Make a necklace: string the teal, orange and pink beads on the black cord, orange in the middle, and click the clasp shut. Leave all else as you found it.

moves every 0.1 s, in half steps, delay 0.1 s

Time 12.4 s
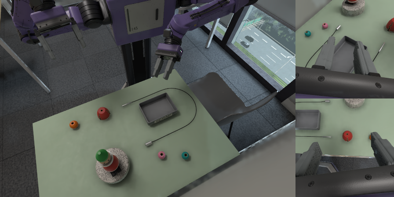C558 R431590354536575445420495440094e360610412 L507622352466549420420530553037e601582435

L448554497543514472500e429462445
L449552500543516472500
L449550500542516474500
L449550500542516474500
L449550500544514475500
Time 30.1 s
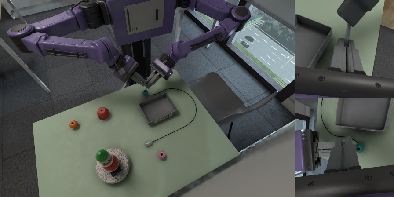C558 R492636357565575491439545435005e375598385 L493648361432545442435500576006e603611433

hold
hold
hold
hold
hold
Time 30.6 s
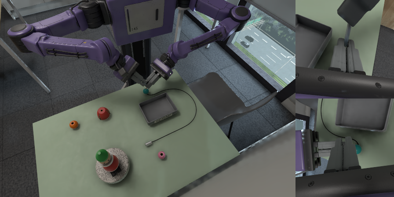C558 R492636357565575491439545435005e375598385 L493648361432545442435500576006e603611433

R500500500500500500540
R500500500500500500540
R500500500500500500538
hold
R500498500
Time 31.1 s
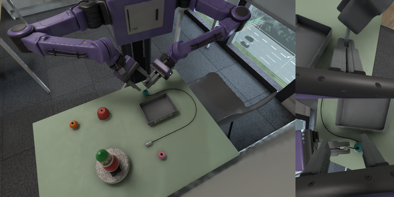C558 R492636357565575491439545435058e375598385 L493648361432545442435500576006e603611433

R498496499
R495488496
R486472488500502500500
R470464479500506504500
R441472467500518509500
